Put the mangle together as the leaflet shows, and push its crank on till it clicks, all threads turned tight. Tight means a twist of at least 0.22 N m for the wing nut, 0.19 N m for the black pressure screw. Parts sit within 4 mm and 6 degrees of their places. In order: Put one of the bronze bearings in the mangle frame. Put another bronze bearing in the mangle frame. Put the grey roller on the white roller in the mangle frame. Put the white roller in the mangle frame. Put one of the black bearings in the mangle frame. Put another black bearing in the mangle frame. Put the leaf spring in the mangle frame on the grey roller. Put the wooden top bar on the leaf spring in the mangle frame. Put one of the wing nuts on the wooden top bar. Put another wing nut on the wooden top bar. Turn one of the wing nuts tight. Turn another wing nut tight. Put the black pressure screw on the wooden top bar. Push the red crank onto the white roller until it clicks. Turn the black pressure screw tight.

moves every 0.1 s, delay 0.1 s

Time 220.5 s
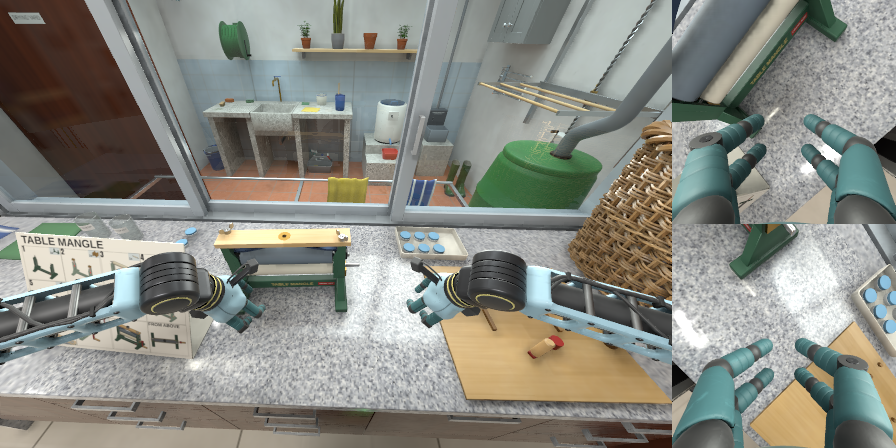C540 R550620321486591539565479573022t518481631i519519631m481519631r481481631e622566260 L450620319515591538566519428040t519528631i519472631m481472631r481528631e376563258

B489452470
B487445465
B485440463
B485439462
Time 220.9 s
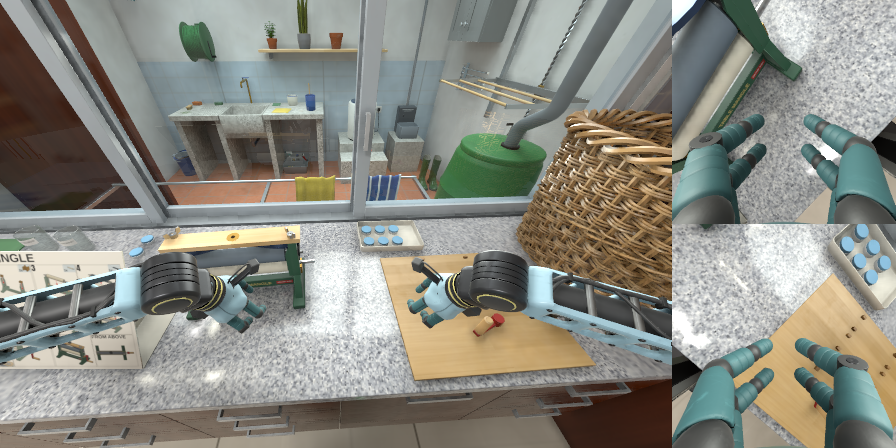C540 R549620321485591539565479573022t518481631i519519631m481519631r481481631e618566261 L449619319515591538566519428040t519528631i519472631m481472631r481528631e372563257

B485441462
B486445465
B488451469
B490459474
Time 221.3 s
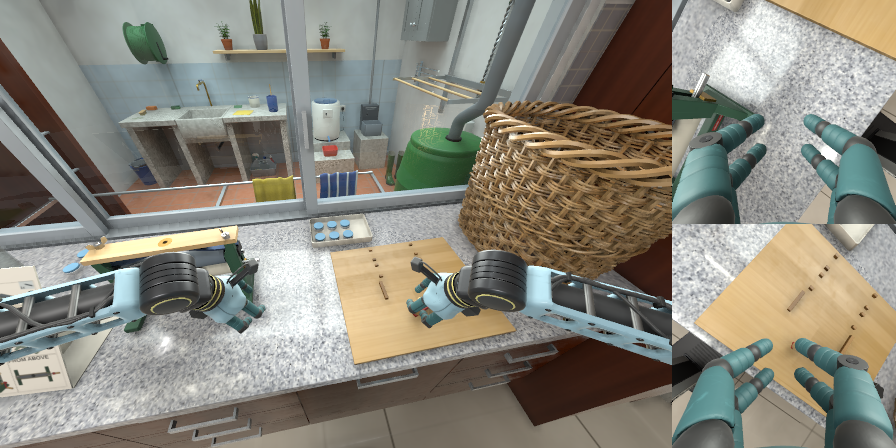C540 R548620321485591539565479573022t518481631i519519631m481519631r481481631e620566259 L448619320514591538566520428040t519528631i519472631m481472631r481528631e374563259

B493469480
B496481488
B499491495
B502492495
